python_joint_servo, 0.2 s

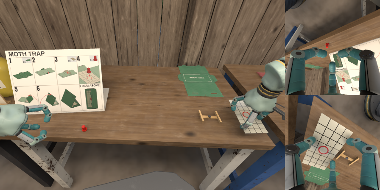R joints 83 88 -79 112 -132 109 95, 382 -517 76, 12 -10 -99, 28 96 -6, 90, tips 0 -58 147, 42 25 147, -45 26 147. L joints 75 66 -64 124 -120 88 106, 471 246 120, 35 -36 -87, 31 92 -25, 32, tips 0 24 132, 21 -12 132, -20 -12 132. Torso joints 248. Base. Camera 107 -20 513, 75 -17 -64, -22 -97 0
right.servo_j([1.453, 1.527, -1.386, 1.953, -2.305, 1.902, 1.657])
right.gripper.move(0.090)
right.move_thumb(0.000, -0.058, 0.147)
right.move_index(0.042, 0.025, 0.147)
right.move_middle(-0.045, 0.026, 0.147)
left.servo_j([1.301, 1.151, -1.109, 2.160, -2.098, 1.537, 1.848])
left.gripper.move(0.032)
left.move_thumb(0.000, 0.024, 0.132)
left.move_index(0.021, -0.012, 0.132)
left.move_middle(-0.020, -0.012, 0.132)
torso.move(0.248)
base.move(0.000, 0.000, 0.000)

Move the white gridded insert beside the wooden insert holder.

right.servo_j([1.385, 1.471, -1.419, 1.771, -2.178, 1.853, 1.558])
right.gripper.move(0.075)
right.move_thumb(0.000, -0.048, 0.147)
right.move_index(0.041, 0.019, 0.147)
right.move_middle(-0.043, 0.020, 0.146)
left.servo_j([1.301, 1.153, -1.108, 2.162, -2.098, 1.537, 1.849])
